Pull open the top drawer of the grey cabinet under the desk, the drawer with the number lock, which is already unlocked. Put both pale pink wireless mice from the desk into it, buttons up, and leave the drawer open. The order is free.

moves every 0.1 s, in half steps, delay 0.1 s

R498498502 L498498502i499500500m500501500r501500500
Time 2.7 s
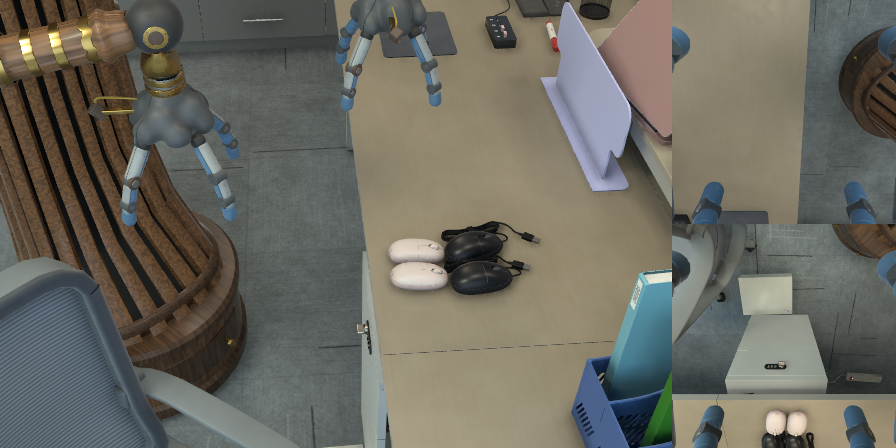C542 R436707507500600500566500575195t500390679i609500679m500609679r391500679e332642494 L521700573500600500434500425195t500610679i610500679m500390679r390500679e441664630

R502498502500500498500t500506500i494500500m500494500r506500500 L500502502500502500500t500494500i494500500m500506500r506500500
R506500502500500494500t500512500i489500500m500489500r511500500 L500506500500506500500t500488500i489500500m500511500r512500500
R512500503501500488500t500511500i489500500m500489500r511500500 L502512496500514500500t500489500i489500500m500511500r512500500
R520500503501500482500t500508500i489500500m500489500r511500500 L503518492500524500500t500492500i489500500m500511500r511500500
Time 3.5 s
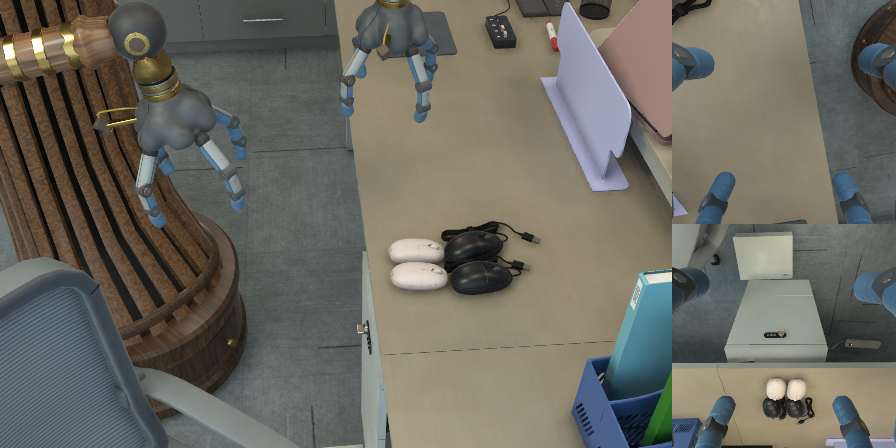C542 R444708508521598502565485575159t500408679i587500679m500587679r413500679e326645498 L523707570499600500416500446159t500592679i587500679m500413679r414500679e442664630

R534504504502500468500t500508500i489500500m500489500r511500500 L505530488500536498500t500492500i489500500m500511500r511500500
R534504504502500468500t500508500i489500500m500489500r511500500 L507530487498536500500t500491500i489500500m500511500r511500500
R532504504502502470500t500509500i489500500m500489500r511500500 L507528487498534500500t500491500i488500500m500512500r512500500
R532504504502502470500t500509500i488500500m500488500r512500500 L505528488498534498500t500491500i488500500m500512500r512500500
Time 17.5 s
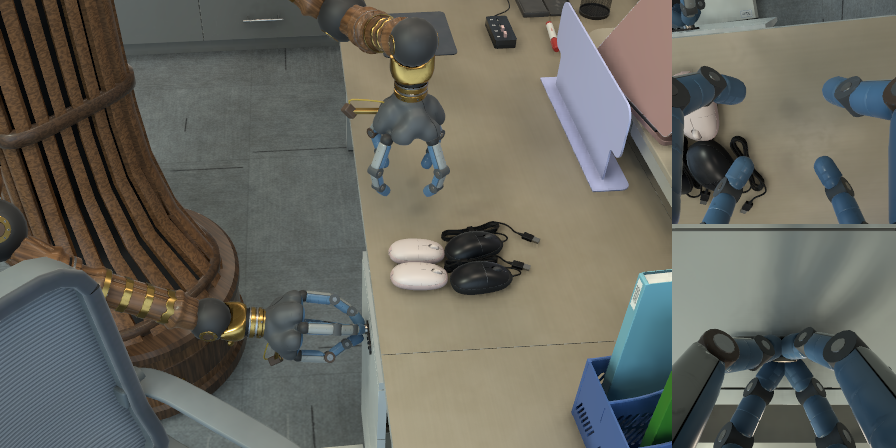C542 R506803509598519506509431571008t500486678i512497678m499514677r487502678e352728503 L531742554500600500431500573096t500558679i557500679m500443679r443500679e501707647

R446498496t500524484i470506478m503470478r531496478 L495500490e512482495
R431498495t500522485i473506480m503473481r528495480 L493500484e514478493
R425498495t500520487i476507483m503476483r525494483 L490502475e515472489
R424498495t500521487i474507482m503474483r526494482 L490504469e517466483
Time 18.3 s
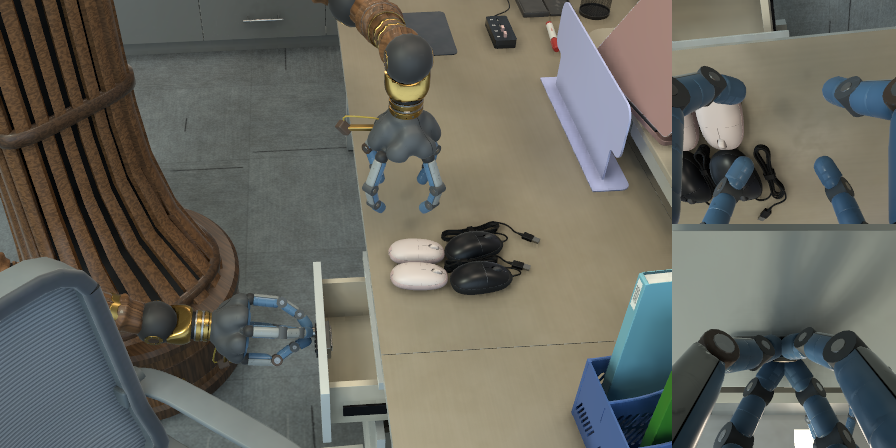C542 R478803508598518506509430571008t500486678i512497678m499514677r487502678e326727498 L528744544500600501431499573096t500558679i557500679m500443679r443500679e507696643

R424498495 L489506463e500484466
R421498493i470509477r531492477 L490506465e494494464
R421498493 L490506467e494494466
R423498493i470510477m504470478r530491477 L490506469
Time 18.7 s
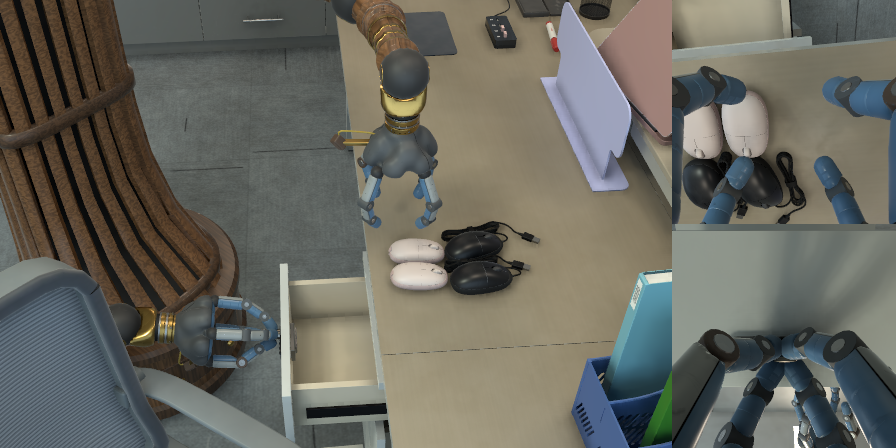C542 R462803507598518506509430571008t500486678i512497678m499514677r487502678e313723496 L526746535500600501431499573096t500558679i557500679m500443679r443500679e508691637

R423498493 L490504471
R425498493 L490504475
R431498495i470511477r530490477 L495502482
R444498496 L495502490
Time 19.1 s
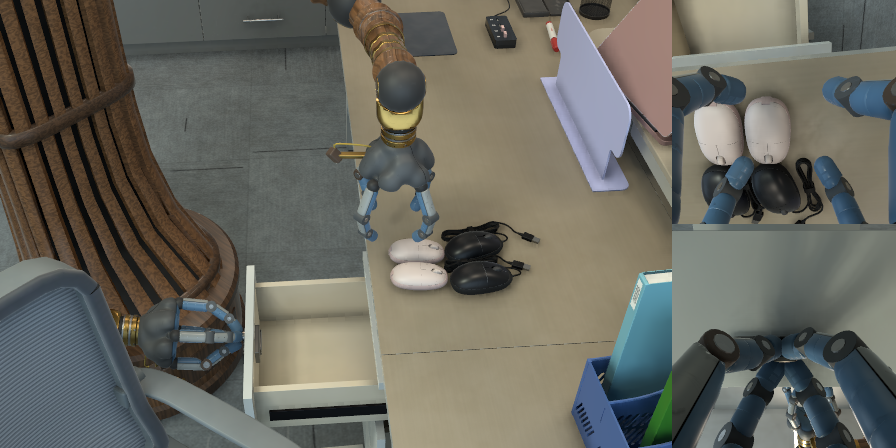C542 R445803506598518506509430571008t500486678i512497678m499514677r487502677e301718494 L524748528500600501431499573096t500558679i557500679m500443679r443500679e507690630

R462498497r530489477 L495502492
R480498497 L498502494
hold
Ri470512477m505470478r530488477
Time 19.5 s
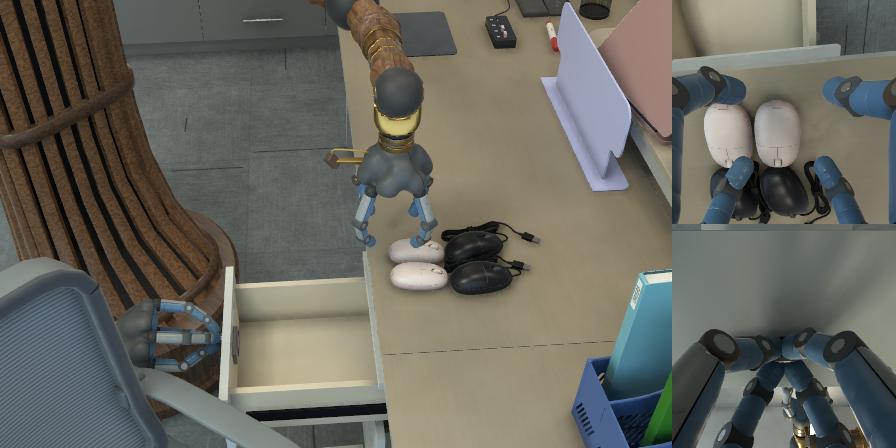C542 R436803505598518506508430571008t500486678i512497678m499514677r487502677e295715494 L523748526500600500431500573096t500558679i557500679m500443679r443500679e506690628

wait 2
Rt499525482i470513477r530486477 L498498502
Rt499520488i476506484m504477485r525494483
Rt500507496i492504495m502492495r508496495 L500504502
Rt500499500i501500500m500501500r499500500 L500512504
Rt500499500i501500500m500501500r499500500 L500524506
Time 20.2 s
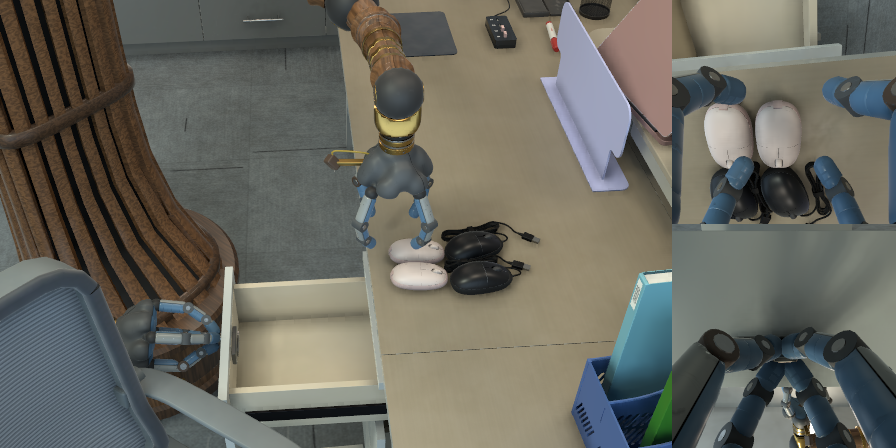C542 R436803505598518506508430571009t500485679i513497678m499514677r487502678e295715494 L523749526500600500431500573096t500558679i557500679m500443679r443500679e506690628

Rt500498500i501500500m500502500r498499500 L500532506
Rt500498500i502500500m500502500r498499500 L500530504
R498498500t500495499i506501499m500506500r494498500 L500522506
R492498503t500488499i514502499m501512500r486498500 L499512516
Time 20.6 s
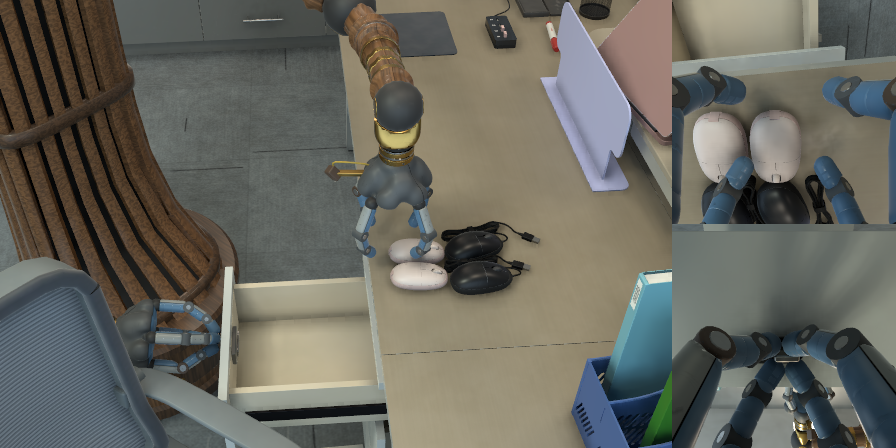C542 R436803505598519506509431571015t500482679i516497678m499517678r484502678e295715494 L523756526500600500432500573096t500558679i557500679m500443679r443500679e504693628

R486496503t500489500i514503500m501511501r487498501 L500504524
R474494502i510502501 L500500526e505502520
R464494500m501504501e478488499 L502498524500498500500
R458494499e463496515 L501498516
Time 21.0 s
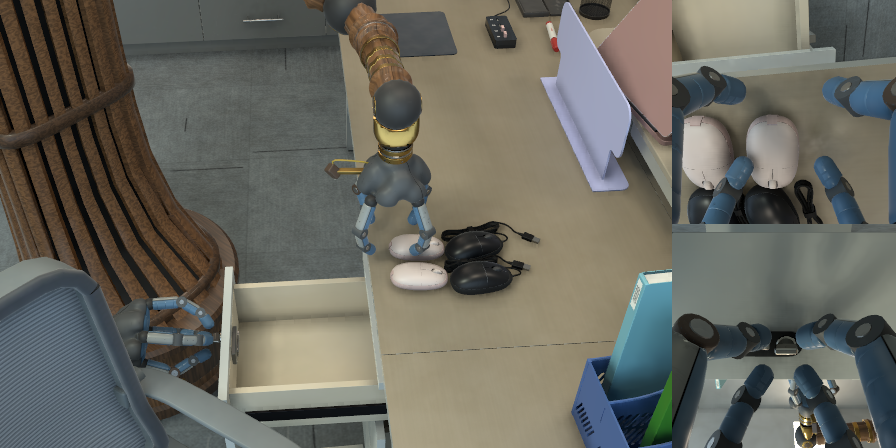C542 R431802505598519506510431571038t500471679i529499678m499528678r471500678e292713494 L523757531500600500431500573096t500558679i557500679m500442679r443500679e505695633

R460496499e458504529 L501498510
R470496498e468506524 L498498506
R482496499e483504513
Re496502504
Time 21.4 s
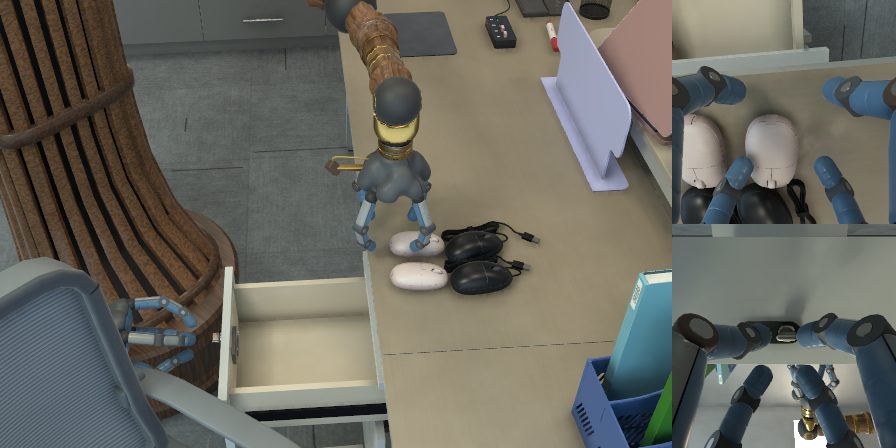C542 R424802504598519505510431571039t500470679i530500678m500530679r471500679e283713499 L523757532500600500431500572096t500558679i557500679m500442679r443500679e505695635

hold
hold
hold
L502498500500502500500
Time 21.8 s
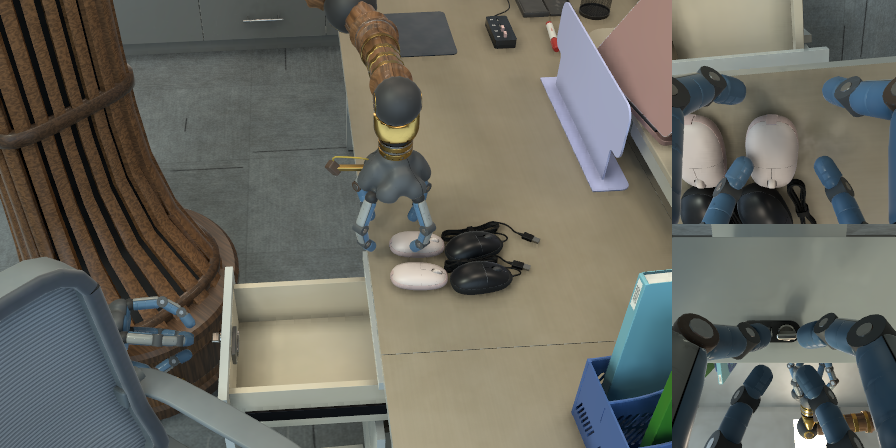C542 R423802504598519506509431571039t500470679i530500678m500530679r471500679e282713500 L524757532500600500431500572096t500558679i557500679m500442679r443500679e505695635

L506498496
L513498491500502500500
L523498490
L532498494498502500500
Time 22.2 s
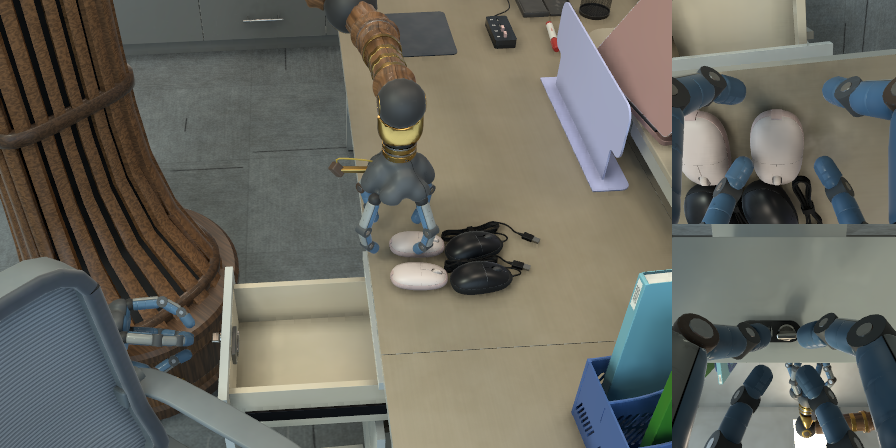C542 R423802504598519506509431571039t500470679i530500678m500530679r471500679e282713500 L526757530500600500432500573096t500558679i557500679m500442679r443500679e505694633

L536502496
L530508498
L520512501
L512516501
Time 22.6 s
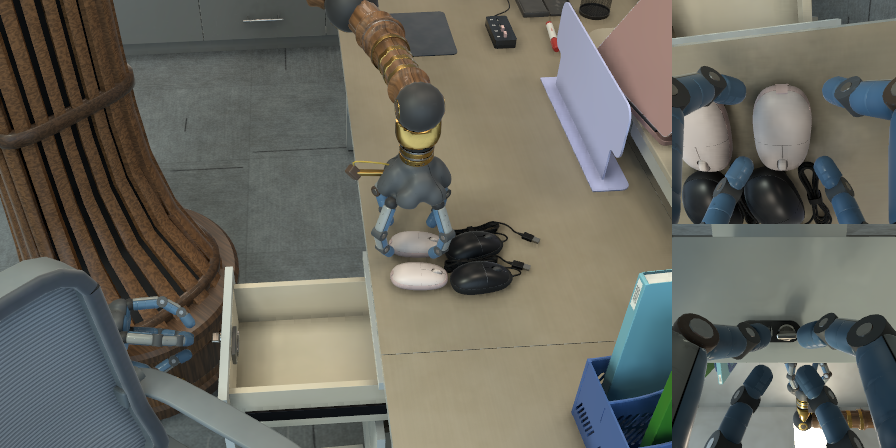C542 R423802504598519506509431571039t500470679i530500678m500530679r471500679e282713500 L533758529499600500433500574096t500558679i557500679m500442679r443500679e505692630

L506518502
L502514502
L500508502
hold
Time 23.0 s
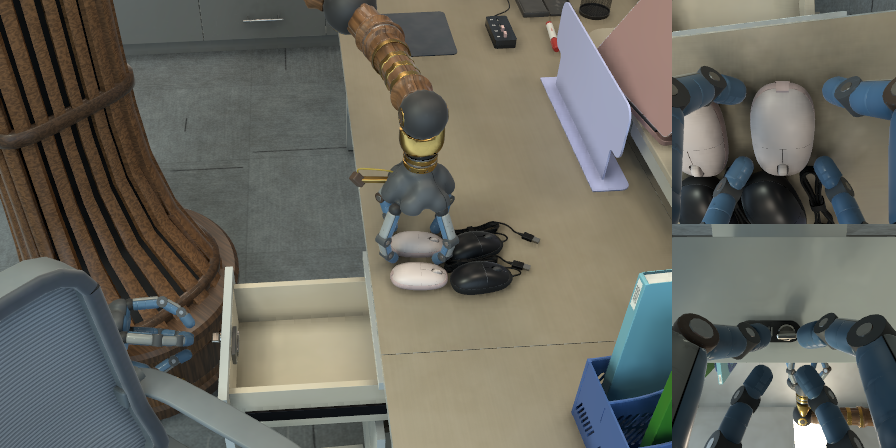C542 R423802504598519506509431571039t500470679i530500678m500530679r471500679e282713500 L534762529500600500433500574096t500558679i557500679m500442679r443500679e505693630

hold
hold
Lt500495500i495500500m500505500r506500500
Lt500489500i489500500m500511500r512500500
Lt500488500i488500500m500512500r513500500
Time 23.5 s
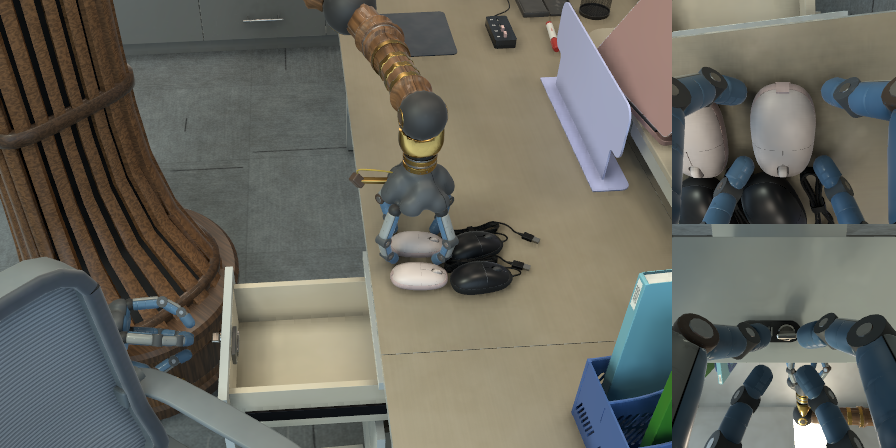C542 R423802504598519506509431571039t500470679i530500678m500530679r471500679e282713500 L534762529500600500433500574091t500555679i555500679m500445679r446500679e505693630

L500498504t500488500i488500500m500512500r512500500
Lt500495500i499500500m499500500r501500500
Lt500498499i497500499m500504499r505500498
L500500502t500495497i491501496m500511496r510499496
Lt500491496i485501494m500517494r516499494
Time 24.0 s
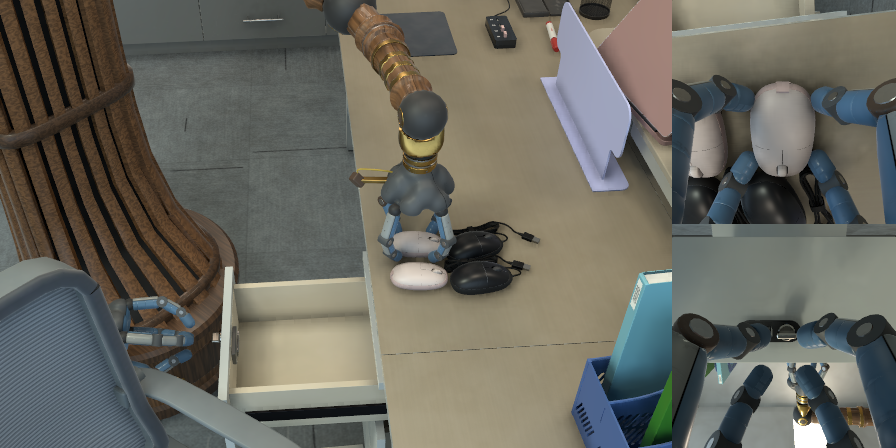C542 R423802504598519506509431571039t500470679i530500678m500530679r471500679e282713500 L534762529500600500433500574075t500546679i547499679m500451679r454500679e505693630

L500496502t500490497i485501495
L498492502
L498484502m498515496
L498474502t500491497r513497496
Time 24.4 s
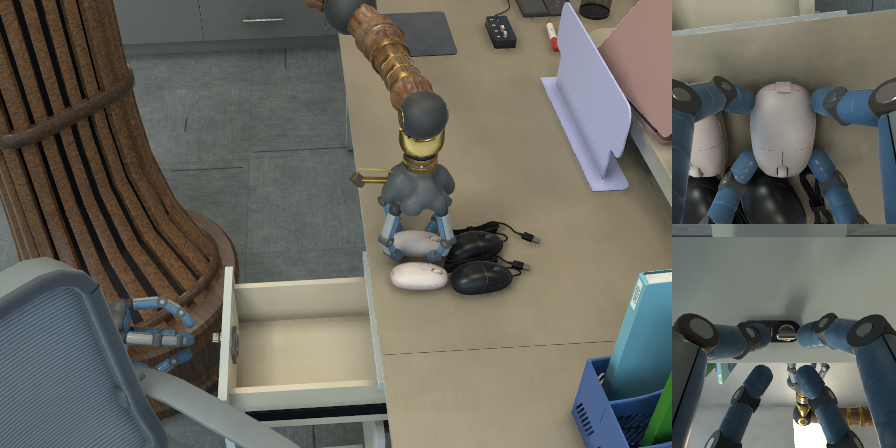C542 R423802504598519506509431571039t500470679i530500678m500530679r471500679e282713500 L534762529500600500433500574072t500545679i546499678m502454678r456501678e505693630

L494466502i486502496e508484495
L488460503e510480497
L486464501
L488474501
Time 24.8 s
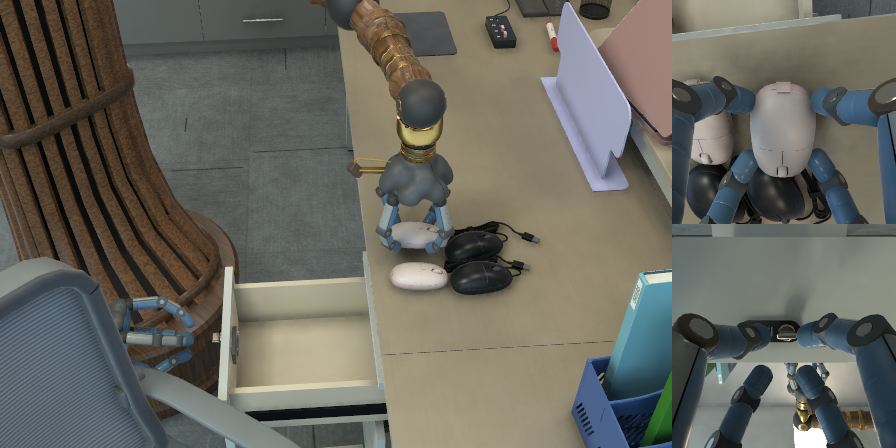C542 R423802504598519506509431571039t500470679i530500678m500530679r471500679e282713500 L533755529500600499433500574072t500545679i546499678m502454679r456501678e506691630

L492486501
hold
hold
Li486503496m497515495r513496496
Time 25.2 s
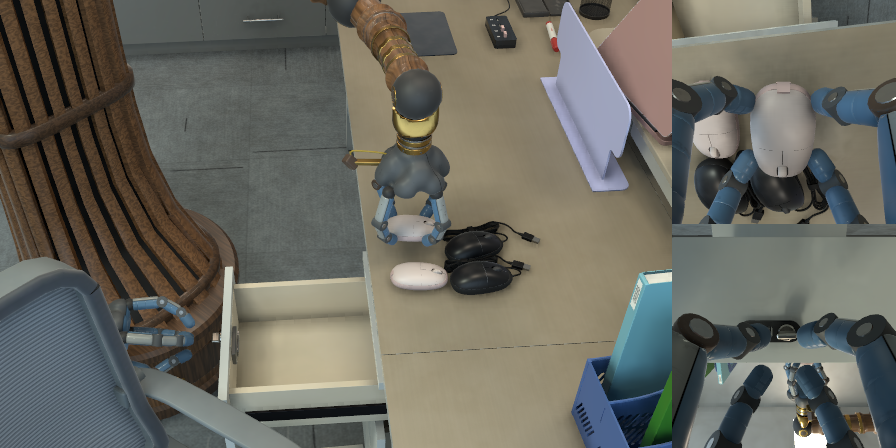C542 R423802504598519506509431571039t500470679i530500678m500530679r471500679e282713500 L531752529500600500433500574072t500545679i546499678m502454679r456501678e507690630

hold
L492498503
L480498497500498500500
L459498491
L435496484500496500500
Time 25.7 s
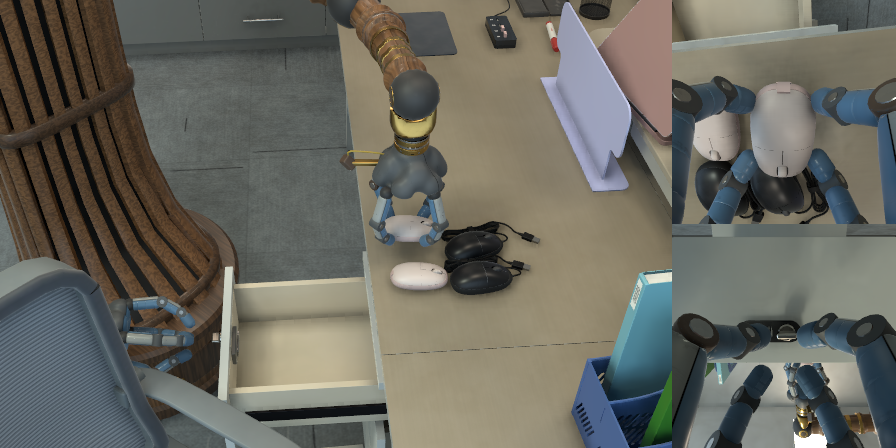C542 R423802504598519506509431571039t500470679i530500678m500530679r471500679e282713500 L529752528500600500432500573072t500545679i546499678m502454679r456501678e506690630

L414498480500494500500r513495496
L404498474500494500500e482516473
L400500475500494500500e482514469
L402502474500494500500e478516467
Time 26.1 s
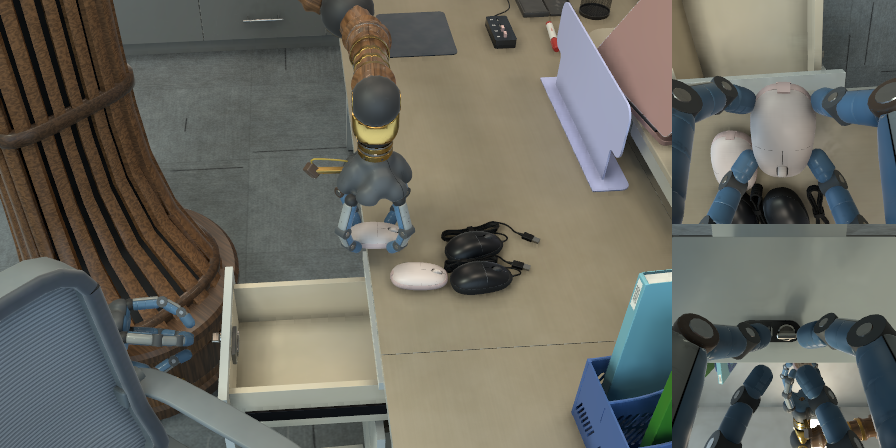C542 R423802504598519506509431571039t500470679i530500678m500530679r471500679e282713500 L512752523500600500429500571072t500545679i546499678m502454679r456501678e503695627

L408512476500494502500e474520468
L419522481500496502500i486504495m496515495r512495496e474522472
L431536485500496500500e474524478
L445548488
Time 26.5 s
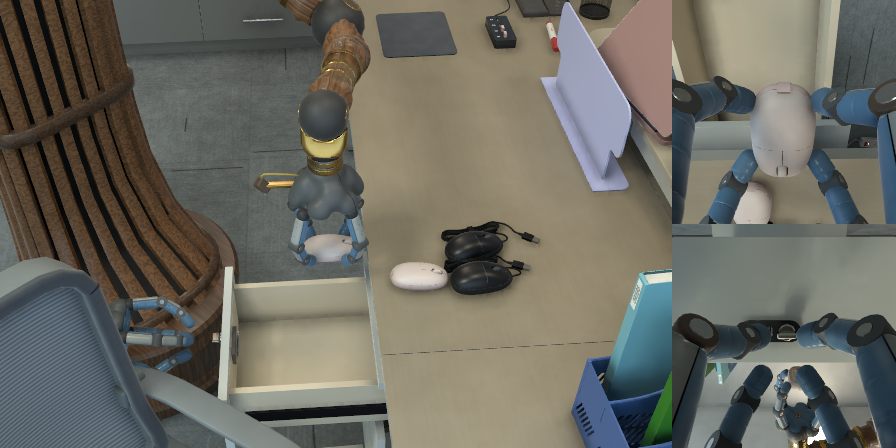C542 R423802504598519506509431571040t500470679i530500678m500530679r471500679e282713500 L491755518500600500426500568072t500545679i546500678m502454679r456501678e498699621

L457562491500498502500
L470576496
L478590499e474534500
L488596501e474532502
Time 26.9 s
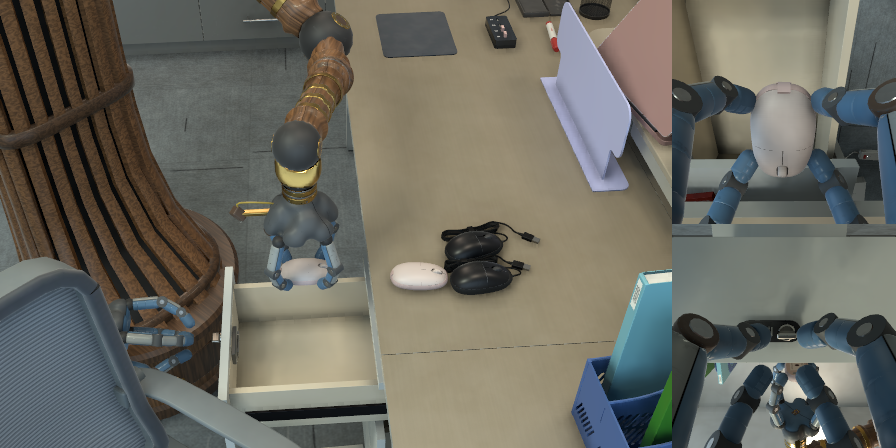C542 R423802504598519506509431571040t500470679i530500678m500530679r471500679e282713500 L481769515500600501425499566072t500545679i545500678m501454679r456501678e492706618

L492600501e472532502
L492602503i486504496m495515495r512494497e470532500
L492602503e470530496
L492602503e467528492
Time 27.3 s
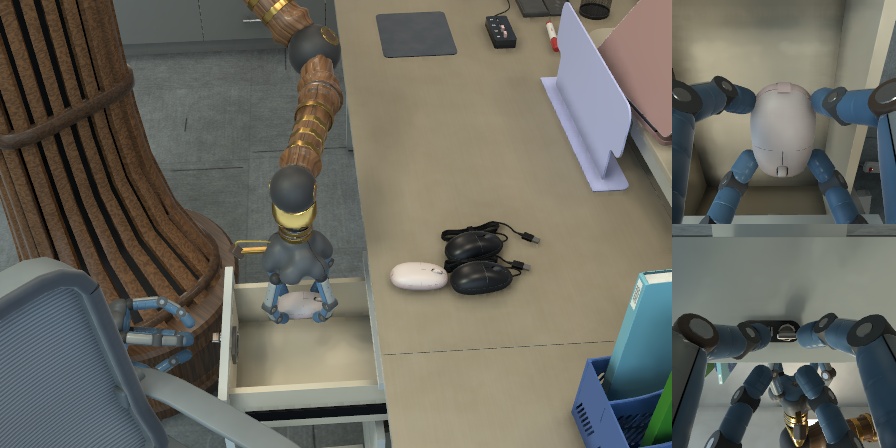C542 R423802504598519506509431571040t500470679i530500678m500530679r471500679e282713500 L479791515499600501425499566072t500545679i545500678m501454679r456501678e486713618

L494592502e469524490
L496576502e473518490
L498556502e481512491
L498538502
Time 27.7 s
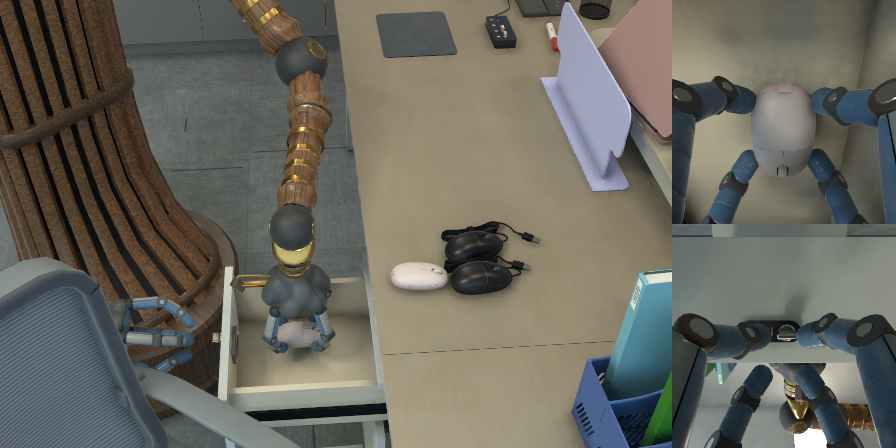C542 R423802504598519506509431571040t500470679i530500678m500530679r471500679e282713500 L478812515499600501425499566072t500545679i545500678m501453679r456501679e479718616

L500522502
L502512500
L500506500i487505496r513493496
hold
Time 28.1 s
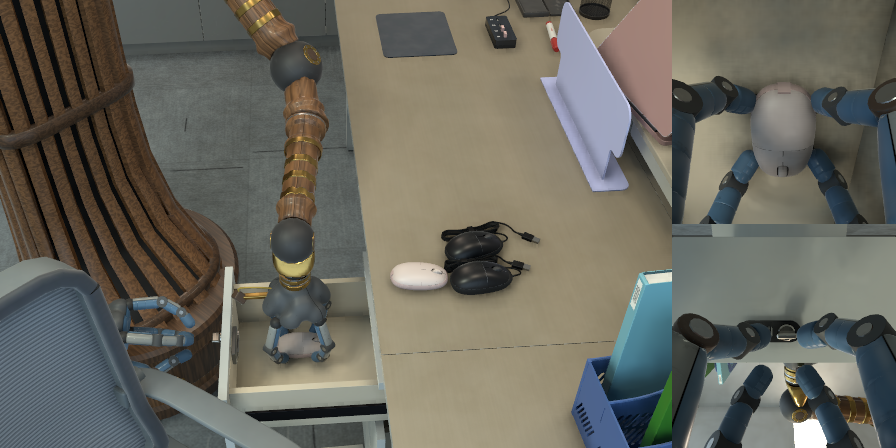C542 R423802504598519506509431571040t500470679i530500678m500530679r471500679e282713500 L478819515500600500425499566072t500545679i545500678m501453679r456501679e477719615

hold
Lt500493497i490504497m496512496r510496497
Lt500497499i497501499m499504499r503498499
Lt500501500i501500500m500499500r499500500
Lt500501500i501500500m500499500r499500500
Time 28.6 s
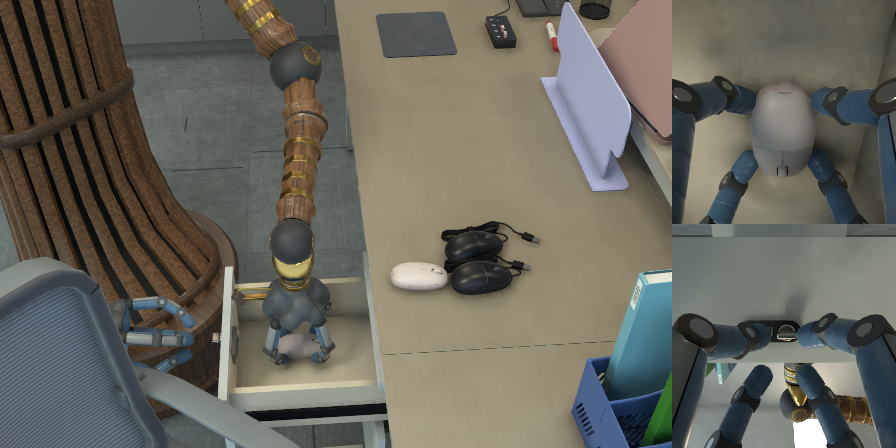C542 R423802504598519506509431571040t500470679i530500678m500530679r471500679e282713500 L478819515500600500425500566073t500545679i546500678m501453679r455501679e477719615

Lt500502500i501500500m499499500r498500500
Lt500502500i502501500m499498500r498499500
Lt500506500i506501500m499494500r493499500
Lt500510500i511501500m499489500r487499500
Li508500500m499491500r490499500
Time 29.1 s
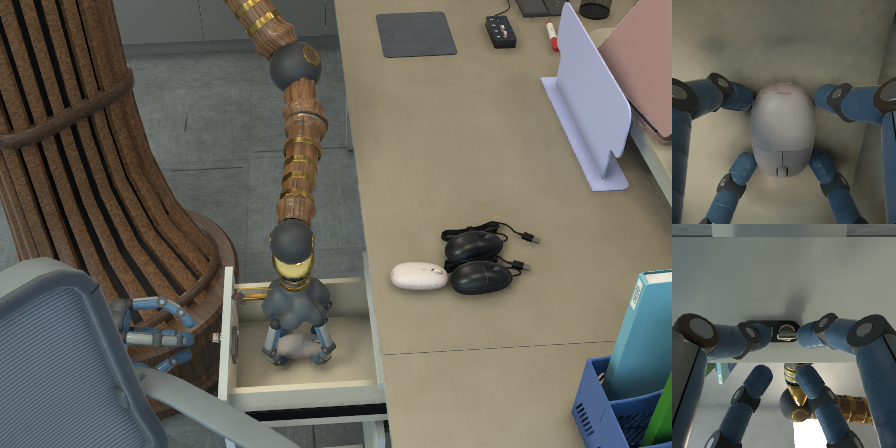C542 R423802504598519506509431571040t500470679i530500678m500530679r471500679e282713500 L478819515500600500425500566084t500551679i551500679m501448679r450501679e477719615

Lm499495500
Lr499500500
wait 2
L500490502
L500480502
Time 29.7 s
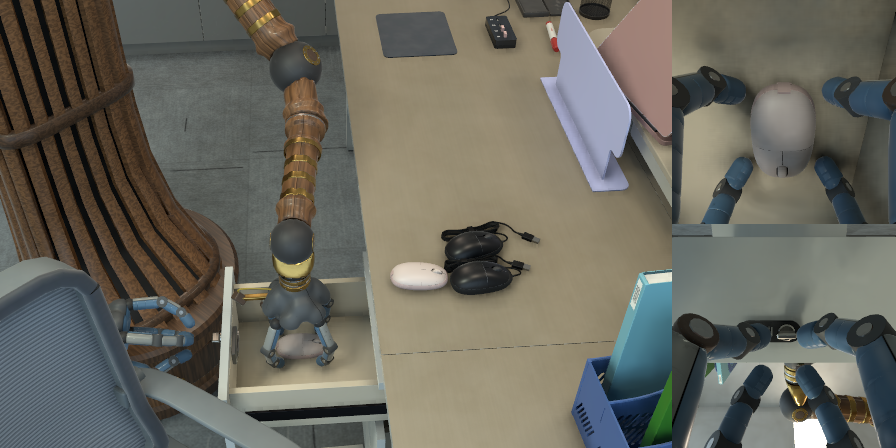C542 R423802504598519506509431571040t500470679i530500678m500530679r471500679e282713500 L478819515500600500425500566097t500558679i557500679m500441679r442500679e477719615

L500462502m500501500
L502442502
L504420500e526478506
L506404498e532470502
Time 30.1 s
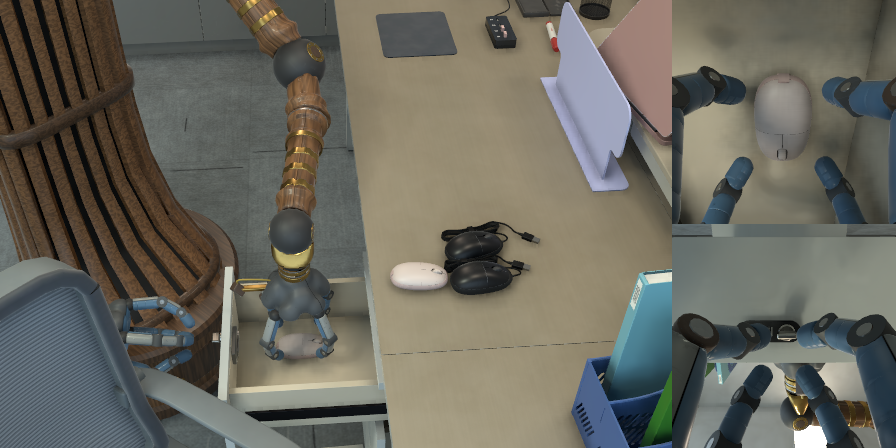C542 R423802504598519506509431571040t500470679i530500678m500530679r471500679e282713500 L478811515500600500425500566096t500558679i557500679m500442679r442500679e479719617

L508396497e530468498
L508392497e528466494
L508392495e527462490
L508392495e527460486
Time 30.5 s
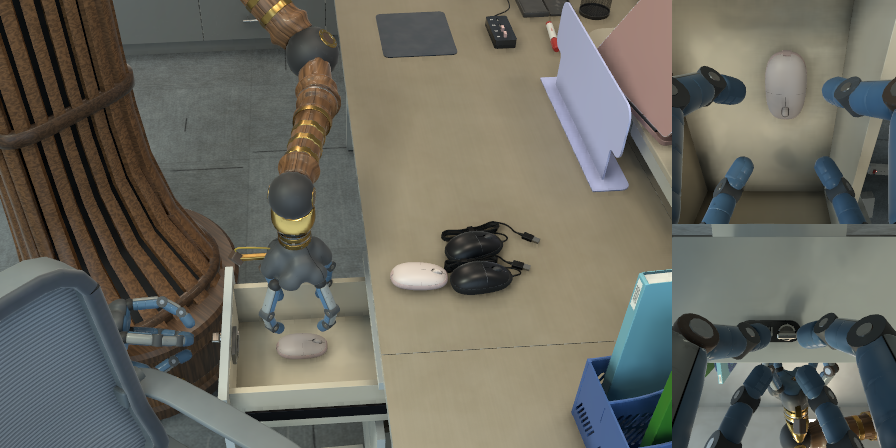C542 R423802504598519506509431571040t500470679i530500678m500530679r471500679e282713500 L479789514500600499425501566096t500558679i557500679m500442679r442500679e486712618

L510394495e525458484
L516400495e525456484
L528412496
L540424495500502500500
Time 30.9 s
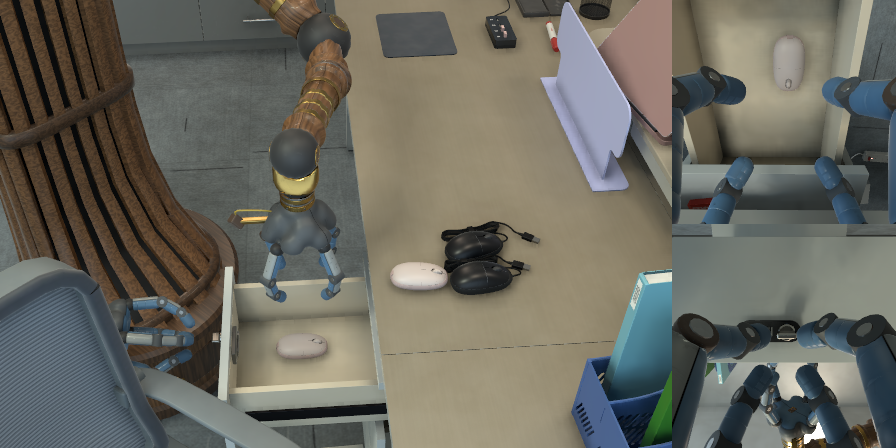C542 R423802504598519506509431571040t500470679i530500678m500530679r471500679e282713500 L482766513500600499425500566096t500558679i557500679m500442679r442500679e492704617

L554440494500504500500
L568454495502504500500
L580470495500506500500
L592482494500506500500e517458489
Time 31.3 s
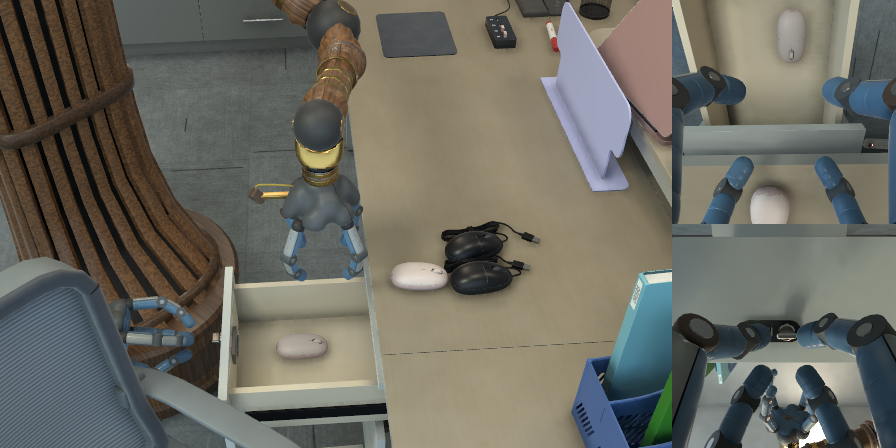C542 R423802504598519506509431571040t500470679i530500678m500530679r471500679e282713500 L494753511500600500427500568096t500558679i557500679m500442679r442500679e497696615

L602492493500506500500e515456485
L604496493498506500500e511460481
L598498495498506498500
L588496496498506498500
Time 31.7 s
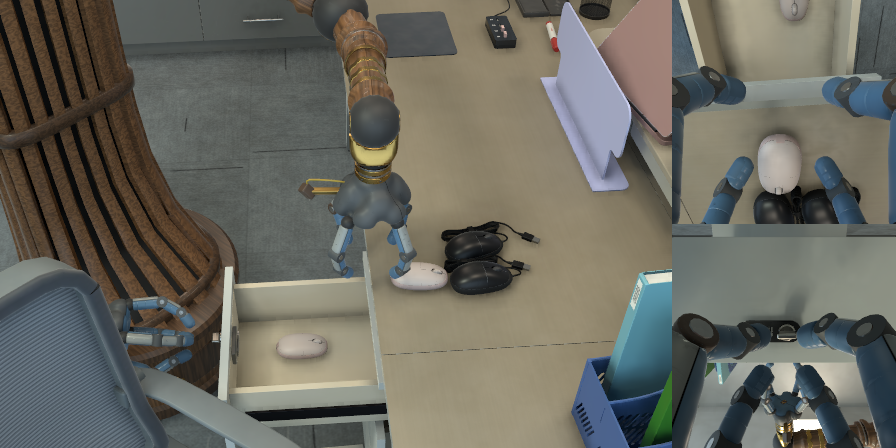C542 R423802504598519506509431571040t500470679i530500678m500530679r471500679e282713500 L515751509499600500430499572096t500558679i557500679m500442679r442500679e500687612

L564498498500504498500
L540498499
L516500501498502496500
hold
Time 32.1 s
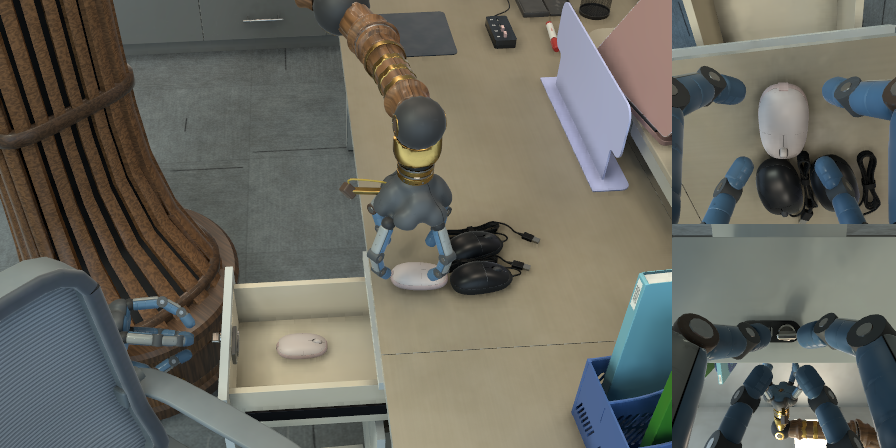C542 R423802504598519506509431571040t500470679i530500678m500530679r471500679e282713500 L530751508499600501432499574096t500558679i557500679m500442679r442500679e500681608

L500498504
hold
L500500502
L502504502
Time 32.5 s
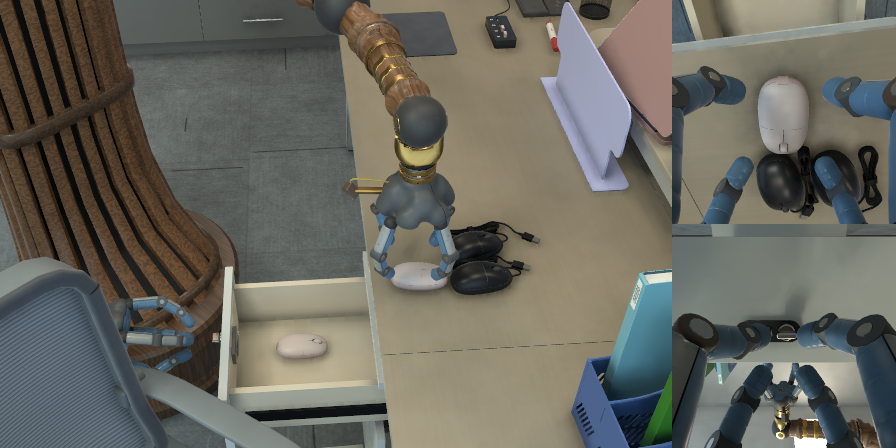C542 R423802504598519506509431571040t500470679i530500678m500530679r471500679e282713500 L531751508500600500433500574096t500558679i557500679m500442679r442500679e501682609

L504510502
L508518501500498500500
L510526501
L510530501
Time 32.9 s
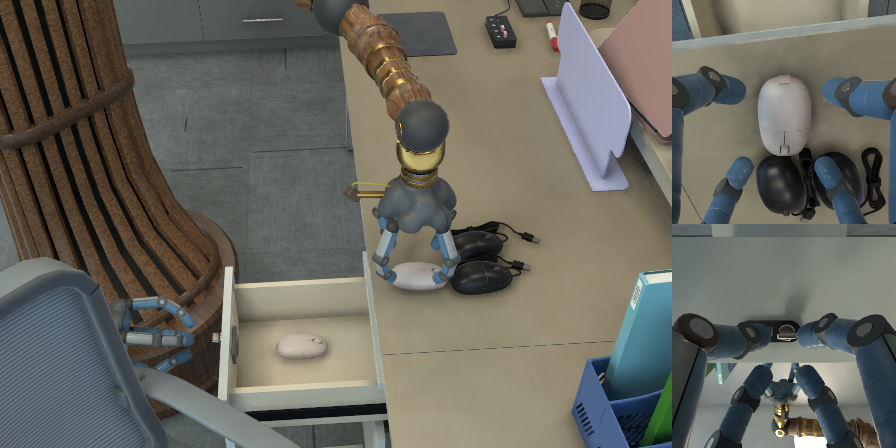C542 R423802504598519506509431571040t500470679i530500678m500530679r471500679e282713500 L532753508500600500433500574096t500558679i557500679m500442679r442500679e500682608

L506530502500500500500
L502524504
L500520504
L500514504
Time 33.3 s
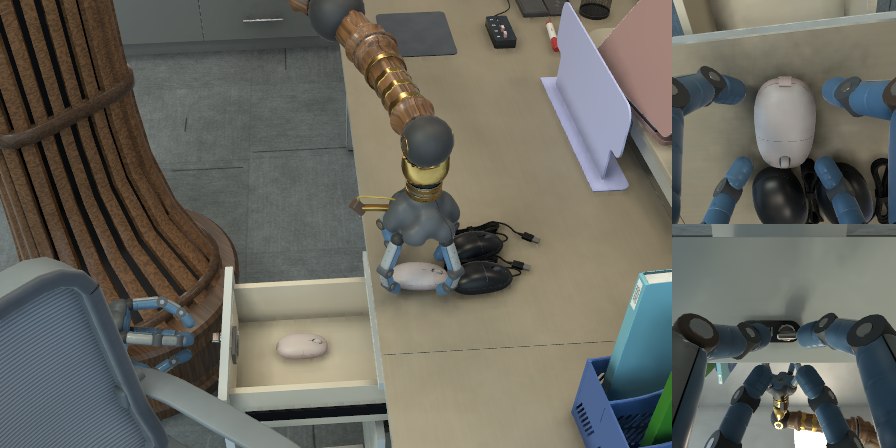C542 R423802504598519506509431571040t500470679i530500678m500530679r471500679e282713500 L534760508500600500432500574096t500558679i557500679m500442679r442500679e498684606

L500506502
L500500502
hold
hold
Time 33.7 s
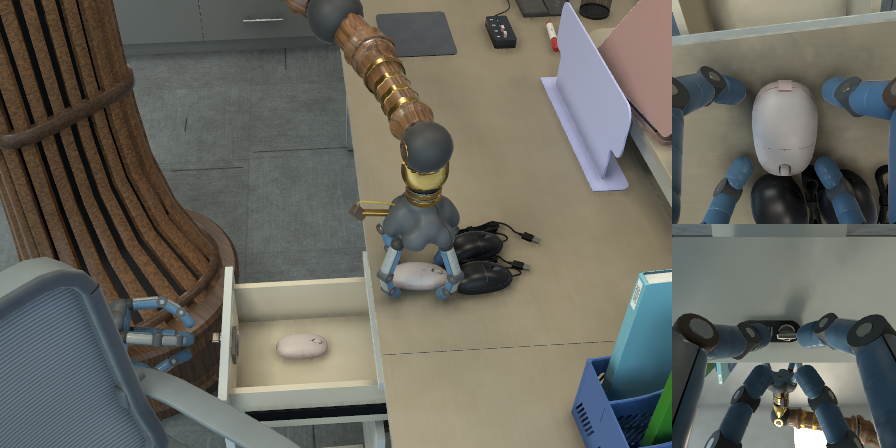C542 R423802504598519506509431571040t500470679i530500678m500530679r471500679e282713500 L534762507500600500432500574096t500558679i557500679m500442679r442500679e497685605

hold
hold
L498498504
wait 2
L500498504
hold
Lt500497500i498500500m500503500r503500500
Lt500492500i492500500m500509500r509500500
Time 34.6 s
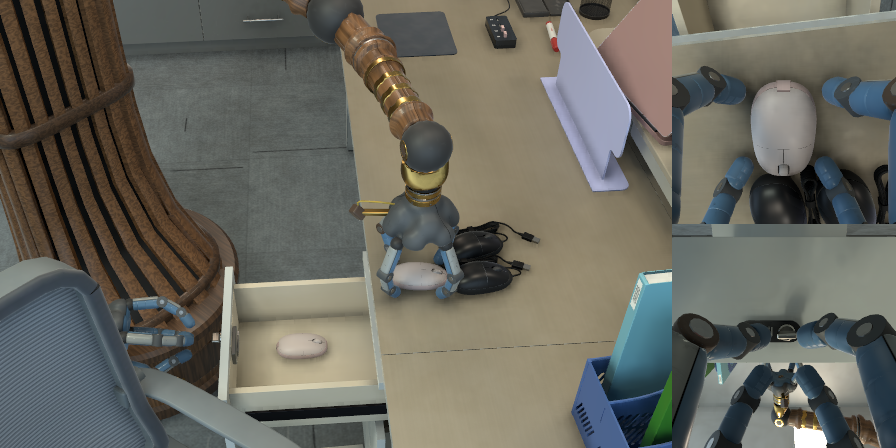C542 R423802504598519506509431571040t500470679i530500678m500530679r471500679e282713500 L534762508500600500432500574096t500558679i557500679m500442679r442500679e497685606

Lt500488500i488500500m500512500r512500500
Lt500488500i488500500m500512500r512500500
Lt500493500i493500500m500507500r507500500
Lt500498499i496500499m500505498r504500498
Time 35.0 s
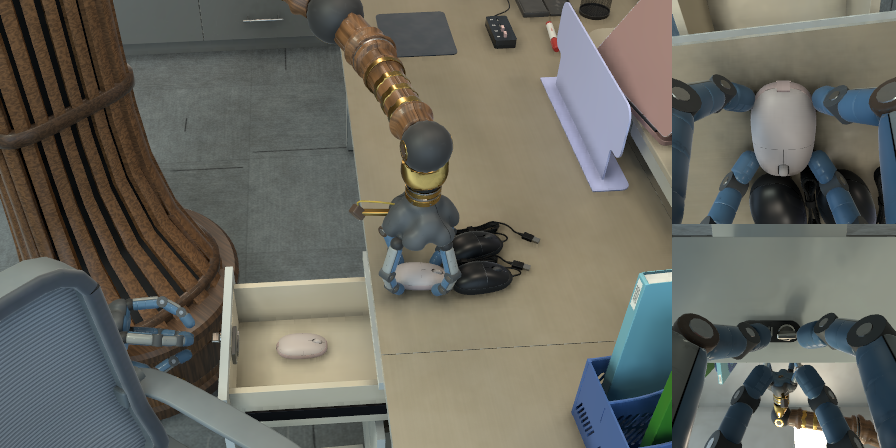C542 R423802504598519506509431571040t500470679i530500678m500530679r471500679e282713500 L534762508500600500432500574074t500546679i547500679m500453680r453500679e497685606

Lt500495497i491501496m500511496r510499496
Lt500491496i486501495m500515494r514499495
Lm499514495r513498496
L498494502i488501496r512498496
L498488502
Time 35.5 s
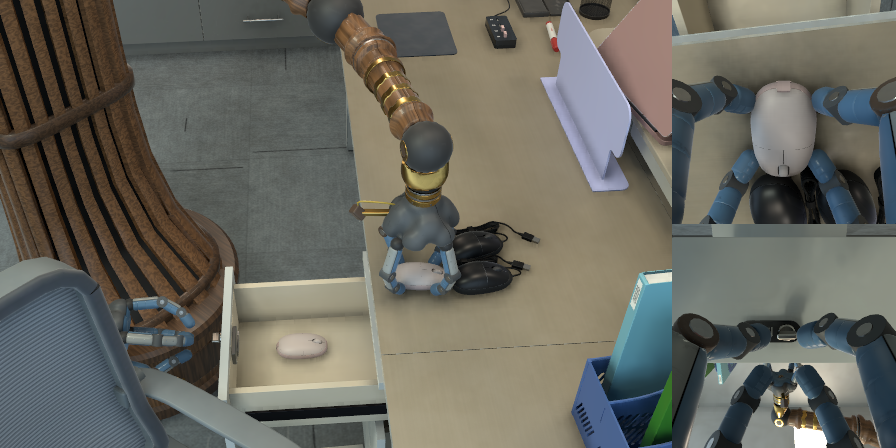C542 R423802504598519506509431571040t500470679i530500678m500530679r471500679e282713500 L534762508500600500432500574072t500546678i546500678m501454678r455501678e497685606

L498478504e506486498
L496470504
L490462503
L484462501
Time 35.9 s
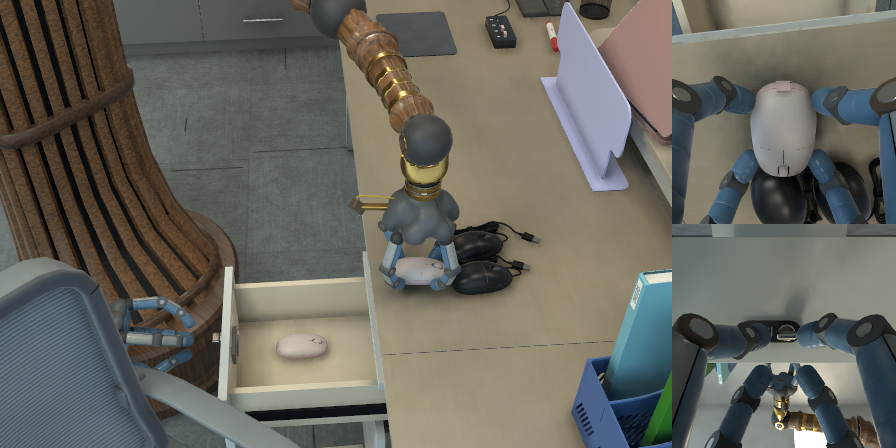C542 R423802504598519506509431571040t500470679i530500678m500530679r471500679e282713500 L534758508500600500432500574072t500546678i546500678m501454678r455501678e499683607

L486468501
L492480503
L496490502
Li488502496m497513496r511497496
